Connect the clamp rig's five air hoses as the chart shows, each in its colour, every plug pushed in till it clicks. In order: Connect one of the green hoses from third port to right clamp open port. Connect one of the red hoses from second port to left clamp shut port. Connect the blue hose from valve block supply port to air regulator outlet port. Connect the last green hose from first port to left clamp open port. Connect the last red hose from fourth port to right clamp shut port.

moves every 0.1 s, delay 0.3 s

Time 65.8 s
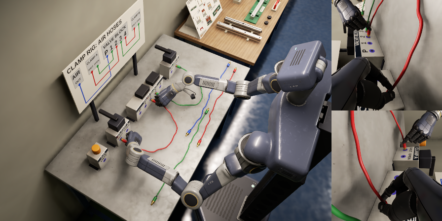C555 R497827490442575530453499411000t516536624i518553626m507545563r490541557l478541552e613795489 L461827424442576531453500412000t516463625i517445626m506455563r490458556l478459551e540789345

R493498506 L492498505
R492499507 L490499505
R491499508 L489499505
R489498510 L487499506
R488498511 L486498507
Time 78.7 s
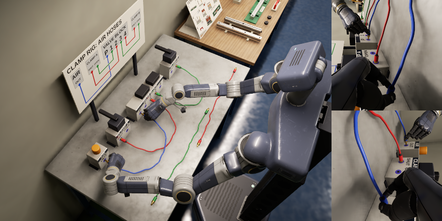C555 R483827467442575531452500412002t515536624i515560626m507545562r490543556l478542551e600789486 L443826395445574539443500418003t516467625i516442627m507455563r490457556l478458551e529778347

R501499501 L502499501499498500500
R500499502 L502499502499496499500
R499498502 L501499502
R498498502 L499499502
R498499502 L497499502
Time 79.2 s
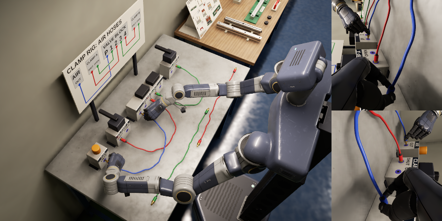C555 R483827467442575531452500412002t515536624i515560626m507545562r490543556l478542551e600789486 L443826395444574537445500417003t515467625i516442627m507455563r490457556l478458551e529779347

R498500502 L497499502
R499499502
Ri502489497 Lt500488496i502512496
Rt500512497i502487496 Lt500486496i502514495
Rt500514496i502485495 Lt500484495i502516494
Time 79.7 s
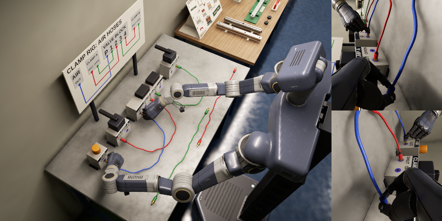C555 R482827468442575531452500412002t515536624i515560626m507545562r490543556l478542551e598788486 L442826396444575536446500416003t516467625i516442627m507455563r490457556l478458551e528777348

Rt501516495i503483494 L501499502t501482494i503519493
R499500502t501518493i503481493 L500499502t501480493i504520492
R498500503t501519493 L499499503i504521492
R497500504 L498499503
R497499504i504480492 L499500504i495521491
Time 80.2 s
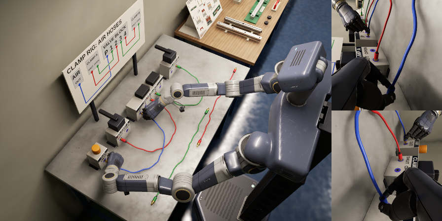C555 R482826468442575531452500412002t515536625i516560626m507545562r490543556l478542551e598788486 L441826396444575536446500416003t516466624i517442627m506455563r490457556l478458551e528777349

R496499505 L499500505t504480493i490519491
R496499506 L499500506
R497500505 L498498506t509480493i498519492
L499499504t505480493i500516494
Lt501487495i500514494
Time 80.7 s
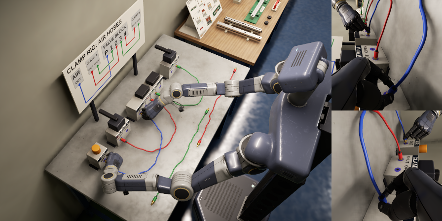C555 R480827468442575531452500412001t517536624i518560626m507545562r490543556l478542551e597787486 L440826396444575536446500416001t514466624i520445626m506455563r490457556l478458551e526776350

Lt498502502i496499501m500502511r500503510l501503509
Lt499500502
Lt500497501
R501500501500500500500 Lt501497499i501503499r500500503
Lt502490496i502511496m500499499r500500499l500499499
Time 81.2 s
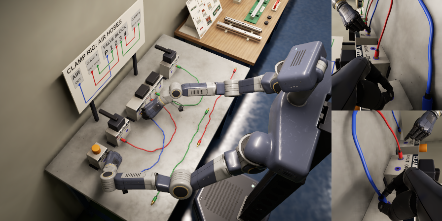C555 R480827469442575531453500412001t517536624i518560626m507545562r490543556l478542551e597787486 L440826397444575536446500416000t515461624i517449625m507457569r490459561l479461555e525775351

Lt502483493i503517493m500500497r500500497l501500497
Lt502480492i503519491m500500497l501500497
Lt502482493i503518492m500500497r500500497l501500497
Rt499517494i501482493 Lt503484494i503516493m500500497r500500497
R501500501t500508498i500492498 Lt502494497i501506497m500500497r500500497l500500498
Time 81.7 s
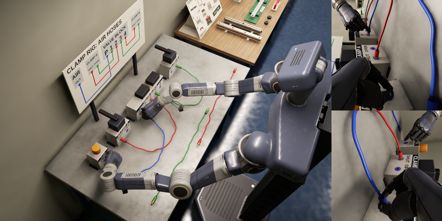C555 R480827468442576531453500412001t517536624i518560626m507545562r490543556l478542551e597787486 L439826397444575536446500416000t514459624i517450625m506457572r490460564l479461557e526775351

R501500500t500499500i500501500 Lt501498499i501502500m500500497r500500497l500500498
R502500500t500498500i501502500 Lm500500497r500499498l500499498
Rt500497500i501503500 Lt501498499m500499499l500499499
R505500498t500497500i500503500 Li501503499r499499500l500499500
R509500495t500498500i499501500m500499503r500499502l500499501 Lm500500502r499499501l500500501
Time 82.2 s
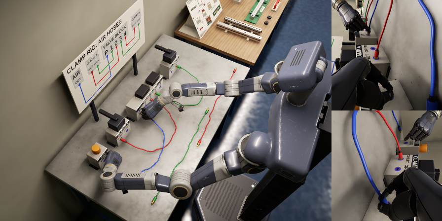C555 R480827468442575531453500412004t517534625i518561626m507545562r490543556l478542551e597787486 L439826397444575536446500416000t514460624i517449625m507456567r490460559l479461554e526775351

R511500494t499498500i498500500m500499506
R510500494r500498506l501498505 Li500502499r500500501
R506500496i498500500m500500506r500499504l501499503
Rm500500506r500497504l501498504 Ll501500501
Rr500498503l501498503
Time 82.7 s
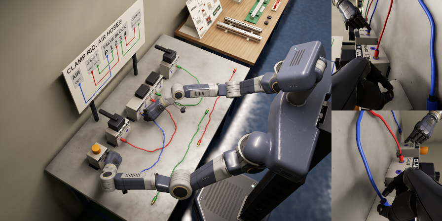C555 R484827466442575531453500412008t516531625i517564626m507544567r490542558l478541552e599789486 L439826397444575536446500416000t514461624i518449625m507456568r490459560l478460554e526775350

Rt499506500i500493500m499500503r500500505l500500504
R502499500 Lt501497499
R503499500t500506499i501492499l500501502
Rt500506499i501492499
Rt500505500 Li500503499
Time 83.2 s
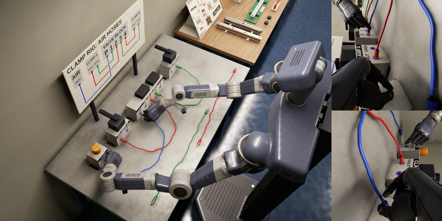C555 R484827466442576531453500412004t515533625i515561626m506544574r490540565l479539558e600790485 L439826397444575536446500416000t514460623i518449625m507456568r490459560l479460555e526775350

Rt500504499i501495498r500500499
Rt501512497i502488496m500500498r500500497l500500498
Rt501517494i503482494m501500497
Rt501517494i503482494r500500497l501500497
Ri503482493m500500497r500500497
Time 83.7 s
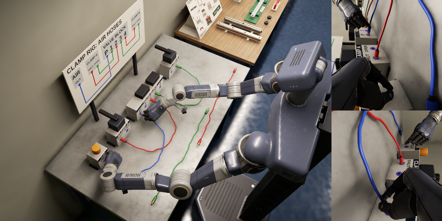C555 R485827465442575531453500412000t515537625i516555626m506544574r490541566l479539560e601790485 L439826397444575536446500416000t514460623i518449625m507456568r490459560l479460555e526775350

Rt501518493m500500497l501501497
Rm500500497r499500497
Rm500500497l500500498
Rt501518494m500500497r500500497l500500498
hold
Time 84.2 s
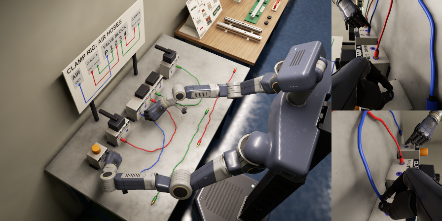C555 R485827465442576531453500412000t515537625i516554626m506544568r490540561l479540555e601790485 L439826397444575536446500416000t514460623i517449625m507456568r490459560l479460555e526775350

Rm500500497r500501497l500501498
hold
hold
R500498501m500501498r500501499l500501499
R498497501
R497497503
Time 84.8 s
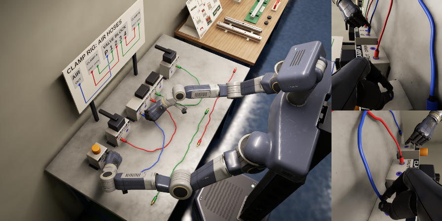C555 R485827465442576531453500412000t515537625i516554626m506544564r490541557l479541552e601790485 L439826397444575536446500416000t514460623i517449625m507456568r490459560l479460555e526775350

R496497505r499502499
R494497506
R492497507
R492496508
R491496510
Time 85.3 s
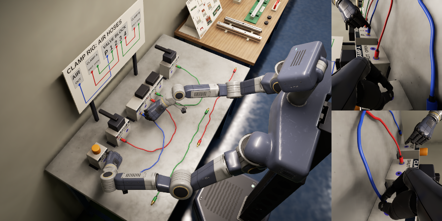C555 R484827466443576531453500412000t516537625i517554626m506545562r490543556l478542551e600789486 L440826397444575536446500416000t514460623i517449625m507456568r490459560l479460555e526775351

R489497511
R490497509
hold
hold
R495498506t500518494
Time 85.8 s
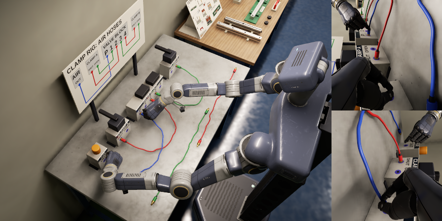C555 R482826467443577530453500412000t517537625i517554626m506545562r490543556l478542551e597788486 L440826397444575536446500416000t514460623i517449625m507456568r490459560l479460555e525774351

R498498503t499514495i502487495m500500502r500499501l500500501 Lt501500500i500499500m500500501r500500501
R500498501t499502498i500499498m500499506r500498504l501499504 L501500500t501508500i499491501m500500504r500500502l500500502
R502497500t498491499i498511499m500499511r500499506l501498507 L502499499t500515501i498483501m500500506r500502503l501502503
R503495499t498488499i498514499r500499506l500499504 L503498497500497500500t500514500i498483500r500502503
R505493497t498488500i498514499m500498504r500499503 L504496494500492501500i499490500r500501503l500501502
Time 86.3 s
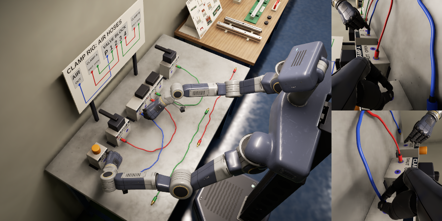C555 R483826467443576531453500412000t517537625i517554626m506545563r490543556l478542552e598788486 L440826397444575536446500416000t514461623i517448625m507456568r490459561l479460555e525774351

R507484496t499495500i499506500m500500502r500500502l500500502 L504495490500488502500t500503500i499496500
R507476497r500500502 L504495488500486502500
R505483499 L503497488500484501500r500499501l500499501
Rr500500502 L503499489500484501500
R501499500l501499501 L502501489501484502500
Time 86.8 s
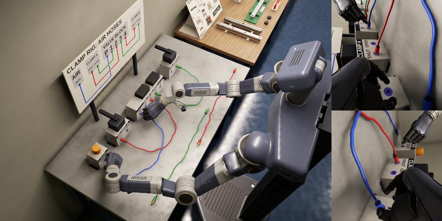C555 R484821465442575531453500412016t515525624i515569625m507543574r490541563l478540558e599789486 L440825393439574528458500409017t515476624i515431626m507456574r490461565l479462559e531781347

Rr500499501 L502502488501484502500
L502504488500484501500
L502505489500484502500
L502505492500486502500t501499501
L502505494500489501500
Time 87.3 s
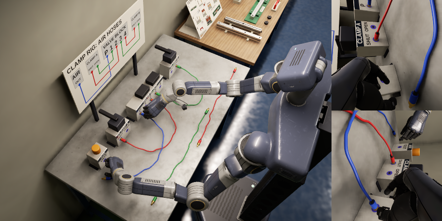C555 R484818465442576531453500412016t515525624i515569625m507543574r490541566l479539560e599788487 L440826386432572508488500401018t515476624i515430626m507456574r490460566l478461559e544792344

L502505494500492501500t500499500
L502504494500495501500
L501501496
hold
hold
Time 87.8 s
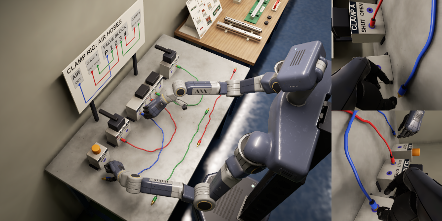C555 R485818465442576531453500412016t515525624i515569625m507543574r490540566l479539560e599788487 L441829381430571493510500400017t515475625i515430626m507456574r490460566l478461559e551797345

hold
L503506500500501500500t500499500i500501500
L504513499499502500500t501500500
L504514499t501495499i501506499
L502512500t500497500i500504500
L501508501t500496500i500505500
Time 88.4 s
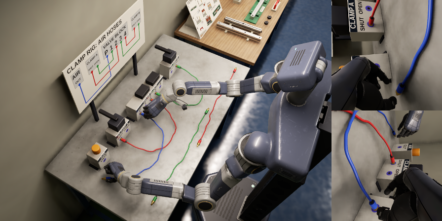C555 R485818465442576531453500412016t515525624i515569625m507543574r490540566l479539560e599788487 L441831380430571493510500400016t515475624i515431626m507456574r490460566l478461559e552798345

L501503500i500504500
L502502500t500497500i501505500
Lt500497500i501506500
Lt500496500i501507499
Lt500496500i501508499
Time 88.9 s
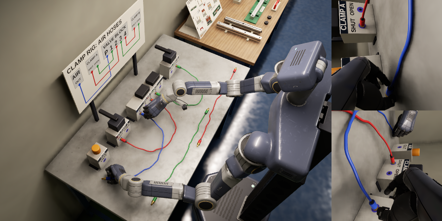C555 R485818465442575531453500412016t515525624i515569625m507543574r490540566l479539560e599788487 L441836380429571494509500400009t515470624i515436626m507456574r490460566l478461559e553798346

Lt500496500i501509499
Lt500498499i501506498
L501501499t501491497i502512495m500500498r500500498l500500499
L501500499t502484494i504518492m500500497r500500497l501500497
L501496499t502481493i504519492m500500497r500500497
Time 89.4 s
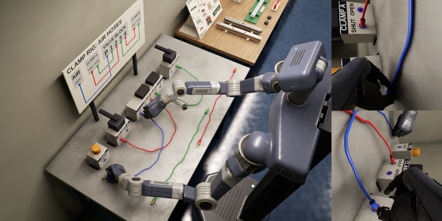C555 R485818465442575531453500412016t515525624i515569625m507543574r490540566l479539560e599788487 L441836380429570494509500400004t515467625i515440627m507456574r490460566l478461559e553798346

L502490499t502482494m500500497r500500497l501499497
L502479500500500500500t502485495i501516494m500500497r500500497e497497494
L501471500t501491498i498511497m500500497r500500497l500500498
L501479500t501493498i498509497m500500497r500500497l500500498
Lm500500497l500500498
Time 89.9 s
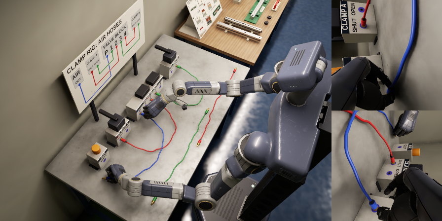C555 R484818465442576531453500412016t515525624i515569625m507543574r490540566l479539560e599788487 L441834380430571493509499400002t515466624i519442626m507456570r490460562l479460556e553798346

Lm500500497r500499497l500499498
Li501508497m500500497l500499498
hold
Lt502491498m500499498r499499499l500499499
L503498502500502500500
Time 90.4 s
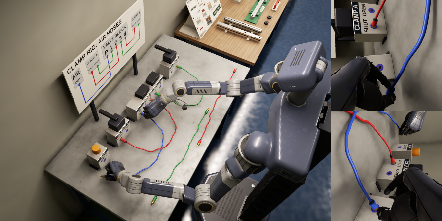C555 R485818465442576531453500412016t515525624i515569625m507543574r490540566l479539560e599788487 L441827380430571494509500400003t515467624i516442626m507456565r490459558l479459553e552797344

L504498504500506500500
L505497507500510499500i501508498r500498499
L507496510500514498500
L508497512500516498500
L508496512500517499500
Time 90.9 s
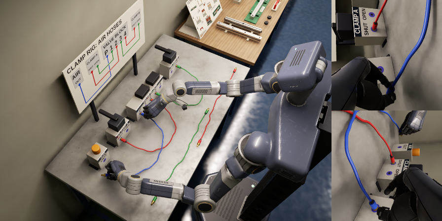C555 R485818465442576531453500412016t515525624i515569625m507543574r490540566l479539560e599788487 L442827381430571498502500400004t516467624i516442626m507455563r490458556l478458551e551797344

L507496513500517498500
L506497513500517498500
L505498513500516498500
L503499511500514499500
L500500509500510499500t500492497
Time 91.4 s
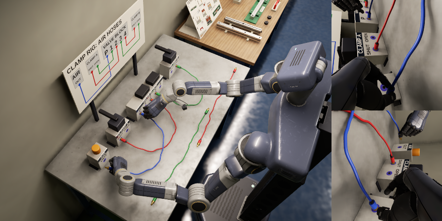C555 R485818465442575531453500412016t515525624i515569625m507543574r490540566l479539560e599788487 L446825389435573519472500404003t516466624i516441626m507455563r490457556l478458551e545792342

L497502507499507499500
L496501504
L499500502500501500500
hold
hold
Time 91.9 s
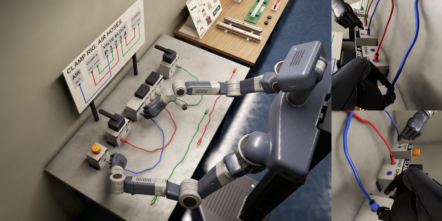C555 R485818465442575531453500412016t515525624i515569625m507543574r490540566l479539560e599789487 L445826394442575531452500412003t516466624i516441626m507455563r490457556l478458551e535785345

L500499500500503500500
L498500501500505501500
L498499501501505501500
L499500500501505501500
L500498500500503501500
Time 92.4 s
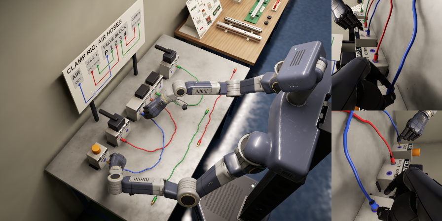C555 R485818465442575531453500412016t515525624i515569625m507543574r490540566l479539560e599789487 L444826394443575534450500414003t516466624i516441626m507455563r490457556l478458551e533783345

hold
hold
Lt499493498i502509497
L502499501
L501500501
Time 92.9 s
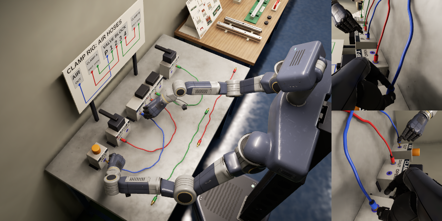C555 R485818465442575531453500412016t515525624i515569625m507543574r490540566l479539560e599789487 L443826394444574537445500417003t516466624i516441626m507455563r490457556l478458551e530780347

L500500502500501500500
L499498502
L499498502
L498499502
L498498503
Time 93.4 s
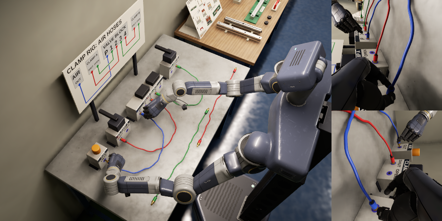C555 R485818465442576531453500412016t515525624i515569625m507543574r490540566l479539560e599789487 L443827395444574538444500417003t516466624i516441626m507455563r490457556l478458551e529779347

hold
Lt500491498i501510497
L500499501t499489497i501511496
Lt500487496i502513495
Lt500486495i503515494
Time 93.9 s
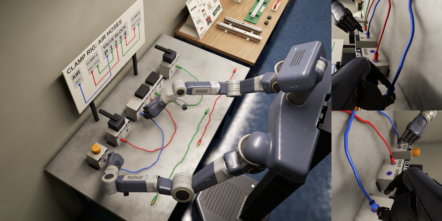C555 R485818465442575531453500412016t515525624i515569625m507543574r490540566l479539560e599789487 L442827396444574538444500417003t516466624i516441626m507455563r490457556l478458551e528777349

Lt500483494i503518493
L500498502t500482494
L499498503
L498498503
L497498504
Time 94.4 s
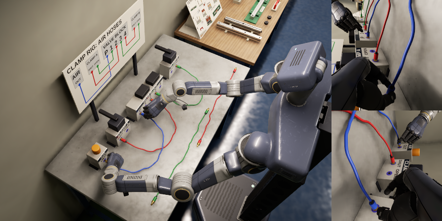C555 R485818465442576531453500412016t515525624i515569625m507543574r490540566l479539560e599788487 L441827396444574538444500417002t517466624i517442626m507455563r490457556l478458551e527777349

L497498504
L496498504
L498498503
Lt498484494i503519493
hold
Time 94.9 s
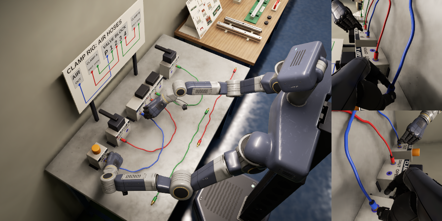C555 R485818465442575531453500412016t515525624i515569625m507543574r490540566l479539560e599788487 L440827396445574538444500417002t518465624i516441626m507455563r490457556l478458551e526775350

hold
hold
R501500501 L500498502t499492498i501510497
L501498501t500500501i499500500
Lt500501500i500499500
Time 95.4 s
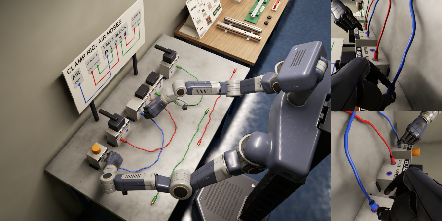C555 R485818465442575531453500412016t515525624i515569625m507543574r490540566l479539560e599788487 L440827396445574538444500417002t518465624i517441626m507455563r490457556l478458551e525775350

L502499500t500502500i500497500
L506500498t500503499i500497499
L511500495t500499500i500501500
L512499495t500501500i500498500
L510500496t498501500i499498500m500500502r500501502l500500502
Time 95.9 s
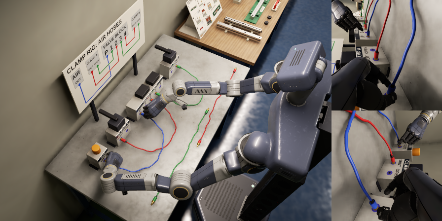C555 R484818466442576531453500412016t515525624i515569625m507543574r490540566l479539560e599788487 L440827397444574538444500417006t518468624i516439626m507455563r490457556l478458551e526775350

L506500498m500501507r500502506l501502505
Lt498501500m500501505r500501504l500501503
Lm499501507r500503504l501502505
Lt498497500i500505499m499500506r500501506l501501505
Lt499496500i500506500l501501504
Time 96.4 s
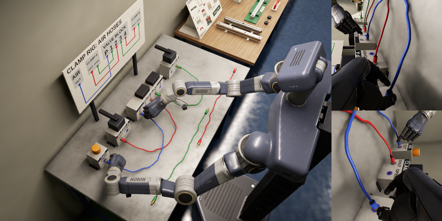C555 R485818465442576531453500412016t515525624i515569625m507543574r490540566l479539560e600789487 L444827394444574538444500417008t516469624i516436626m507456567r490458560l478459555e530780347

L503499500t499496500
Lt500496500i501505500m500500501
L502499500t500496500i501506500
Lt500496500i501506500
Lt500498500i500501499
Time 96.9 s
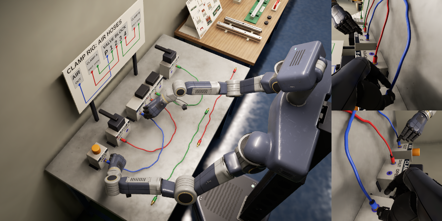C555 R485818465442575531453500412016t515525624i515569625m507543574r490540566l479539560e599789487 L444827394444574538444500417002t515466624i516441626m506456574r490460566l479461560e531780347

Lt500494498i501508497m500500499r500500499l500500499
Lt501488496i502514495m500500497r500500497l500500497
Lt501484495i503518494
Lm500500497r500500497l501500497
Lm500500497r500500497l501499498
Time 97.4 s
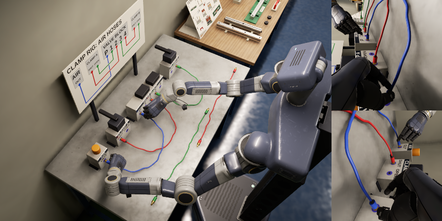C555 R485818465442576531453500412016t515525624i515569625m507543574r490540566l479539560e600789487 L444827394444574538444500417000t515463624i516444626m506456574r490460566l479461559e531780347

Lm500500497l501499498
Lt501483494i503517493m500500497r500500497l500500498
Lm500500497l500500498
Lm500500497r500499497l500500498
hold
Lm500500497r500499498l500499498
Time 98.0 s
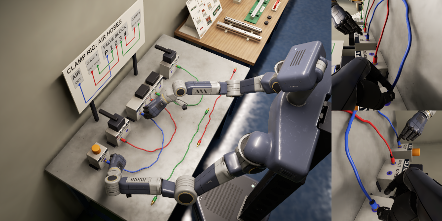C555 R485818465442575531453500412016t515525624i515569625m507543574r490540566l479539560e599789487 L445827394444574538444500417000t515463625i517446626m506456568r490460561l479460555e531780347

hold
Lm500499498r500499498
L500498501
L499497501
L498496502
L496496504
L494496505
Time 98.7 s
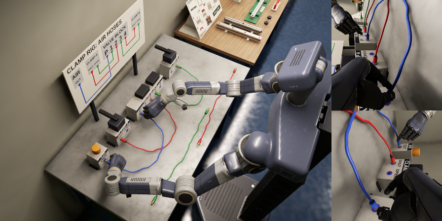C555 R485818465442575531453500412016t515525624i515569625m507543574r490540566l479539560e599789487 L444827394444574538444500417000t516463625i517446626m506455563r490458556l478459551e531780347

L493496506
L492497506
L491496507
L490495508
L489496509
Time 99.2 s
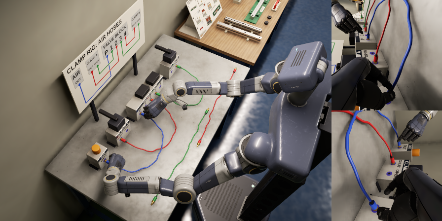C555 R485818465442575531453500412016t515525624i515569625m507543574r490540566l479539560e599788487 L444826394445575537444501417000t516463625i518446626m506455563r490458556l478459551e529778348

hold
L493498506
hold
hold
L496498504t497487495i501515494m500500501r499499500
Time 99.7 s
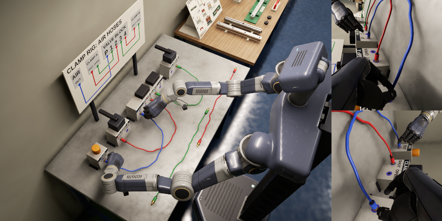C555 R485818465442575531453500412016t515525624i515569625m507543574r490540566l479539560e599788487 L442826395445575537444501417000t519462624i518445626m506455563r490458556l478459551e526775350

L499498502t496497498i500504498m500501505r499500503l500501502
L502498501t496508500i498491499m500501509r500502508l501501506
R502499500 L505496499t496512500i498487499m500501505l500501504e506506492
R511494496 L511489496t496513500i498486499m500500502r500501503
R521489492500501500500 L517482491500499500500t498508500i499492500m500500502r500500502l500500502
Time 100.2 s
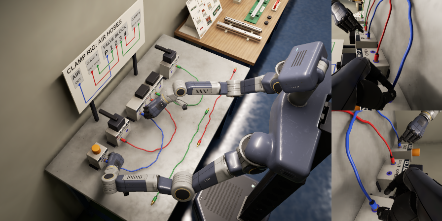C555 R485818465442575531453500412016t515525624i515569625m507543574r490540566l479539560e599788487 L442826395445575537444500417000t519463624i517445626m506456564r490458557l478459552e527777349

R530490493500506500500 L522479488500494500500t499502500i499498500r500500502
R535493496501512500500 L525480488500488501500t500499500
R537496501501517500500 L527484487500483501500i500501500m500500502r500500502l500500502
R537498505501521501500 L527488487500479501500m500500502r500500501
R537500508501523501500 L527492486499477501500
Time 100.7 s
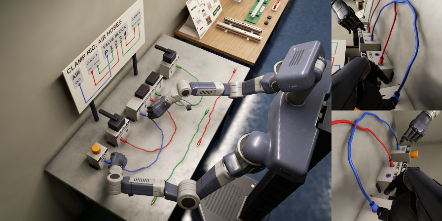C555 R492815463444576533449500414016t515525624i515569625m507543574r490540566l479539560e605793486 L448820392443574535448500415018t515476624i515430625m506457572r490460564l478460557e536784342

R537502509501523500500 L527495485499477501500l501501501
R538502509501523500500 L527497485500477501500
R538502509502523500500 L527500485500477501500
R537502510502523500500 L527501484500477501500
R537502510502523500500 L527501484499477501500
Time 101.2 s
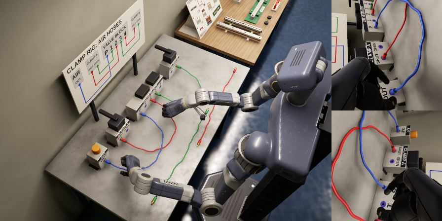C555 R513815466459574553421500439016t515525624i515569625m507543574r490540566l479539560e622804474 L462814383432573509485499401016t515475624i515431625m506457574r490460566l478461560e560801341

R537502510501523500500 L526501484499477501500
R537503509501523499500 L526502484499477501500
R537503509502523499500 L526502483499477501500
R536503510502523500500 L526502483499477501500
R536503510502523500500 L525503483499476501500
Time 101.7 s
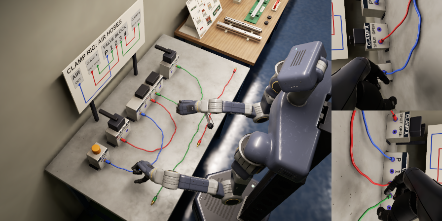C555 R534815472485573566402500478016t515525624i515569625m507543574r490540566l479539560e635808461 L477815373434572479529499404016t515475624i515431625m506457574r490460566l479461560e584808356

R537504510501523499500 L525505484499476501500e532491528
R535508509501523499500 L523510485499477500500e530488529
R532514509502522499500 L521514485499478501500e525487528
R524520507502518499500 L515517489499481501500e518488524
R515523504501513500500 L509519494499485500500
